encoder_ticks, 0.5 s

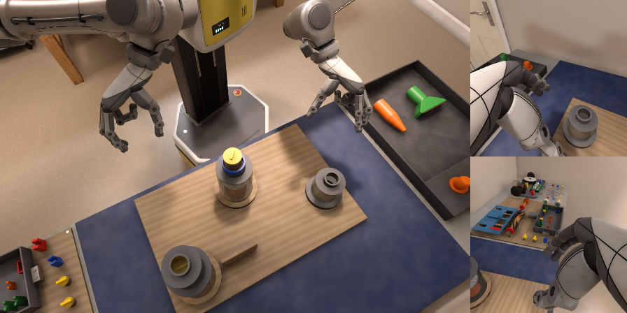R joints -1 118 28 118 -96 115 -34, 410 -492 1113, 43 -17 -89, -37 -93 0, 58, tips 13 14 134, 25 88 136, 7 87 136, -11 43 71. L joints 103 33 -82 115 57 -87 148, 630 -111 1026, 26 -44 -86, -85 -52 1, 101, tips 9 7 134, 25 -110 136, 7 -109 135, -11 -43 71. Torso joints 590. Camera 787 -549 1626, -36 29 -88, 67 74 -3
2042,3387,2369,3396,957,3360,1661,58,13,14,134,25,88,136,7,87,136,-11,43,71,3222,2429,1112,3351,2700,1061,3736,101,9,7,134,25,-110,136,7,-109,135,-11,-43,71,590

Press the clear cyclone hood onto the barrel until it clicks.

2493,3445,1883,3429,966,3308,1634,59,13,13,134,25,88,136,7,88,136,-11,43,71,3195,2397,1082,3290,2652,1095,3729,101,9,8,134,25,-110,136,7,-110,135,-11,-43,71,590
